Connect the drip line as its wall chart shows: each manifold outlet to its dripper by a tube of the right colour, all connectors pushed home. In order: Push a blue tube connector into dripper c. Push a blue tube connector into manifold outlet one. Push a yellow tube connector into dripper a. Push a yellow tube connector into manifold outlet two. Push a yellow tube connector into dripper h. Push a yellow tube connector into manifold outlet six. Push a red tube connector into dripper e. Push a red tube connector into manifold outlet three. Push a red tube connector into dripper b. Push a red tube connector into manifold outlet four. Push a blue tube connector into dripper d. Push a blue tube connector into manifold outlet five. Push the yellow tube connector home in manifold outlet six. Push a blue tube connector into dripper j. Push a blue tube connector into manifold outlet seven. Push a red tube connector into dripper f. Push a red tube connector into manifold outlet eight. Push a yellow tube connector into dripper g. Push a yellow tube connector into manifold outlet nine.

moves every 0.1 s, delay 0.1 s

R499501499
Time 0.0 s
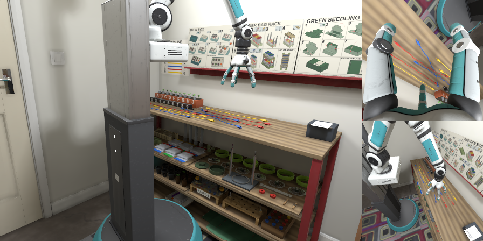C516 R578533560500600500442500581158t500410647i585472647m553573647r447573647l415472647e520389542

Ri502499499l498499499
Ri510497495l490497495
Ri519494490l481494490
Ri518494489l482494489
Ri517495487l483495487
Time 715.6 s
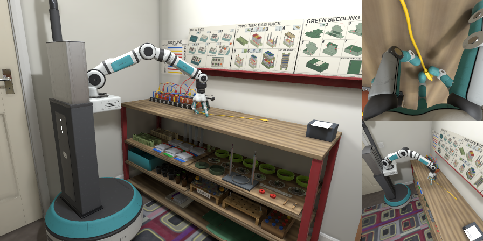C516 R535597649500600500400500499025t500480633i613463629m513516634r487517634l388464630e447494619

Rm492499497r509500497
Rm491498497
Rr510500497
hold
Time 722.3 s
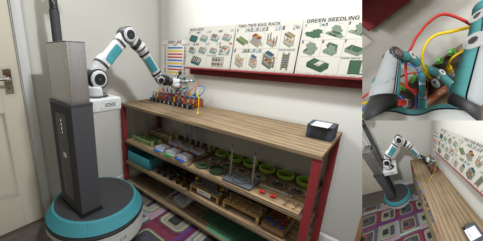C516 R512559722584528546485595472022t500482633i613463629m512515633r488515633l388464630e412469639

Rr521501490
R501501498m477492483
Rr522501490
R501501498
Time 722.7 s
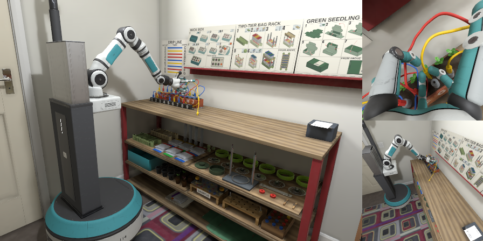C516 R513559722584528546485595472022t500482633i613463629m512515633r488515633l388464630e413469639

Rm476492482
hold
hold
hold
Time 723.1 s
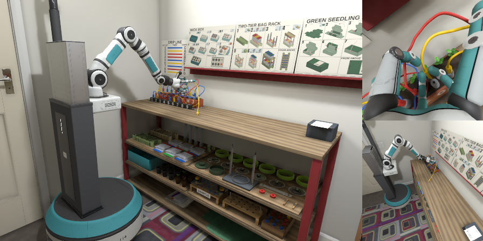C516 R513559722584528546485595472022t500482633i613463629m512515633r488515633l388464630e413469639

hold
Rm476492481r523501489
hold
Rm475492481
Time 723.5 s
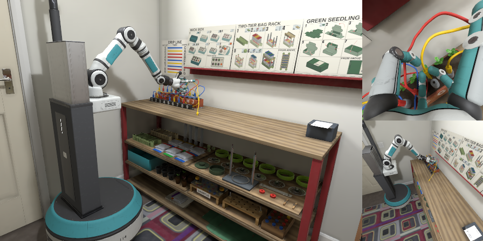C516 R513559722584528546485595472022t500482633i613463629m512515633r488515633l388464630e413469639

R500502498
R499506497500499500500
R498510497r524501489
R498511497t500500499m475492480
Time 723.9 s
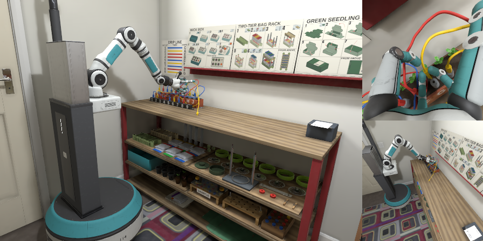C516 R512561722584528547485595471022t500482633i613463629m512516633r488515633l388464630e413470639

R498509497
R499506498t500499500
R500505498r524501488
R501505498m474491479
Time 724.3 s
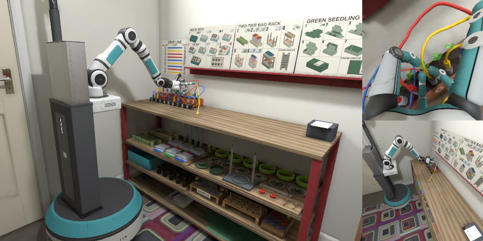C516 R512564721584528547485595472023t500481632i613463629m512516633r488515633l388464630e414471640

R501504498
Rr525501488
R500502498l498499498
Rl497499497
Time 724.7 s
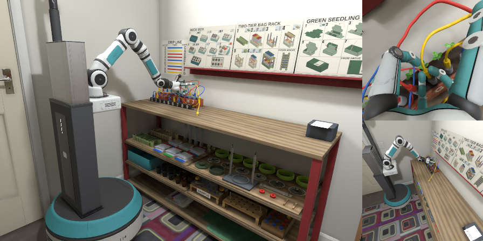C516 R512565721584527547485595472022t500481632i613463629m512515633r488515632l389464630e415471641

hold
Rt500500501r526502488
Rm474492479
R500502498499500501500m473492479l499501499
R499502497497500504500
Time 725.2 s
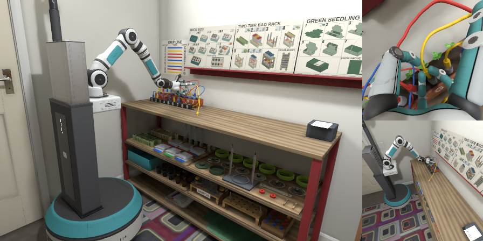C516 R512565721584528547484594471022t500481633i613463629m512515633r488515632l387463629e414471641

R498503496495500507500m473492478l499501498
R498503496495500508500r527502488l498500497
R498504496495500509500r527503488l497499496
R498505497495500509500t500501500l497499495
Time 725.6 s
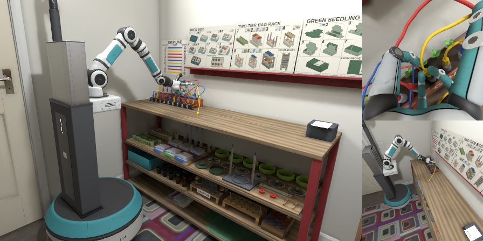C516 R511566721580540545474590466021t500481633i613463629m511514632r487513632l389464631e413469638

R498505498496500507500r528504488l496499494
R499506498t500500499m474495480l495499493
R500507499m475496481l494499491
R502507499499499501500m475497482r529504489l493498490
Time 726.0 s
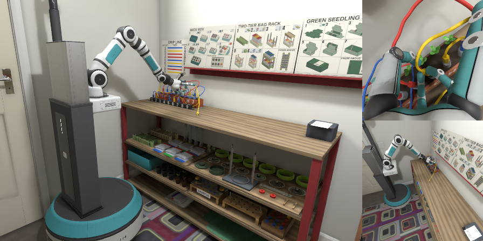C516 R511567722578546543469588463019t500482632i613463629m509511630r486513632l388463630e413468638

R503507497m476499483l493498490
R502507495m476500484r529504489l493498490
Rm476501485l494499490
Rm476502487r529505490l494499491
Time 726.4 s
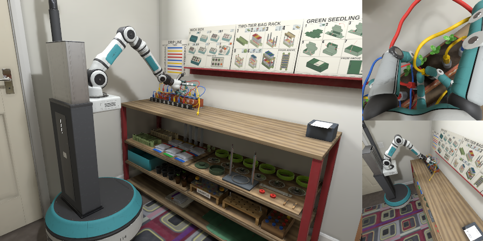C516 R511567722577546544469587463018t500481632i613463629m509510629r485512631l384462626e413469638

R500506497m476504487l495499491
Rm477504488l495499492
Rm477505489l496499492
Rm477506490r529505491l496499493
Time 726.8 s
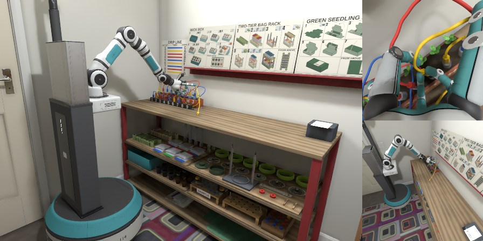C516 R511567722577547544468587463018t500481632i613463629m509510629r485512631l381461623e413469638

Rm477507491l497499494
Rt500497500m479511492r527508491l497500494
R501504497t500493501m481516493r524512492l498500494
R500502497t500490500m484520493r521516492l498500495
